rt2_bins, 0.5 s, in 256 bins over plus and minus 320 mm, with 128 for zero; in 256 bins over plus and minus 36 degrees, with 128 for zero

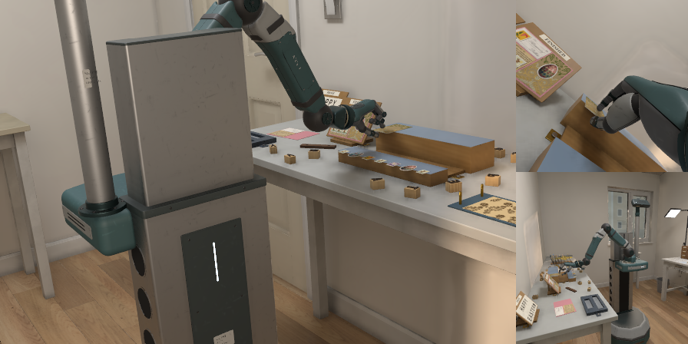R 89 -670 877, 1 -67 -74, 2 -74 67, 7, tips 15 31 124, 16 62 125, 7 44 74. Base. Camera -1178 522 1283, 81 -51 -28, -55 -83 -8

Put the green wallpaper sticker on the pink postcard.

0 128 124 128 128 128 128 236 128 128 128 128 128 128 128 128 128 128 128 128
